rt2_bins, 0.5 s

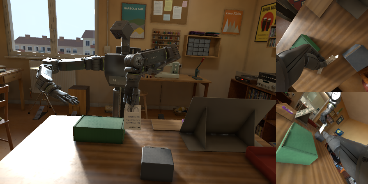R 562 -199 146, 15 38 -91, 35 84 41, 23, tips 47 87 63, 22 118 84, 3 126 89, -14 121 82, -34 104 71. L 641 146 224, 74 2 -68, 67 5 74, 0, tips 13 -35 105, 17 -43 106, 3 -45 105, -11 -39 102, -23 -40 91. Base. Camera 1441 236 494, -96 -8 -25, -10 99 6

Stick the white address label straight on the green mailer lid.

0 128 128 128 128 128 128 183 128 128 128 128 128 128 128 128 128 128 128 128 128 128 128 93 54 129 124 137 127 255 128 128 128 128 128 128 128 128 128 128 128 128 128 128 128 128 128 128
